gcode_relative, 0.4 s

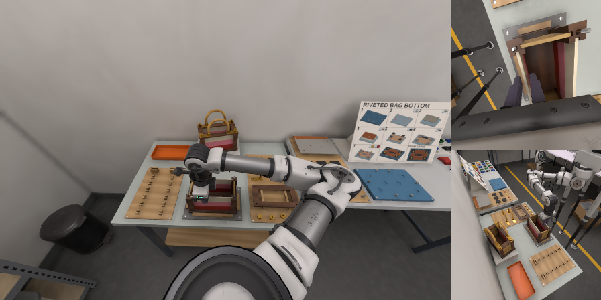R 552 92 112, 0 0 -100, 100 1 0, 17. Base. Camera 252 3 662, 72 3 -70, 4 -100 0

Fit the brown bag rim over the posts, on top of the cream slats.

G91 G1 X0.0 Y-1.5 Z17.0 A0.0 B0.0 C0.0 S16.9
